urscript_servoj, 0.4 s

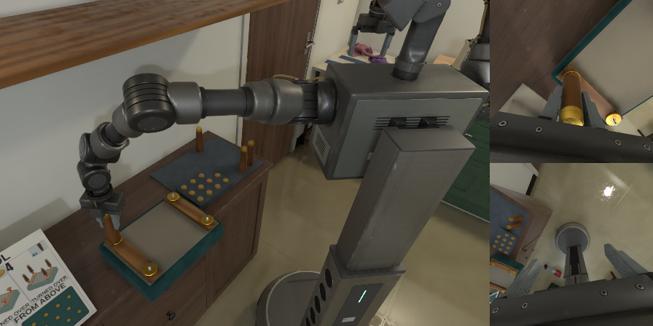R joints 159 8 -123 113 -40 55 -160, 380 -69 581, 0 0 -100, 0 -100 0, 110. L joints 53 112 -114 78 -33 23 52, 29 800 175, 0 0 -100, -23 -97 0, 32. Torso joints 876. Base. Camera -652 525 970, 76 -14 -64, -14 -99 6
servoj([2.7821, 0.1436, -2.1435, 1.9757, -0.7000, 0.9632, -2.7900]) # right
rq_move(0) # right
servoj([0.9268, 1.9549, -1.9897, 1.3584, -0.5788, 0.4030, 0.9125]) # left
rq_move(181) # left
set_torso([0.876])
set_base([0.000, 0.000, 0.0000])

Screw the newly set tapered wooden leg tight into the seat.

servoj([2.7815, 0.1448, -2.1452, 1.9760, -0.7001, 0.9625, -2.7920]) # right
servoj([0.8697, 1.9501, -1.9775, 1.3694, -0.5311, 0.4125, 0.7433]) # left
rq_move(203) # left
set_base([0.000, 0.000, -0.0004])
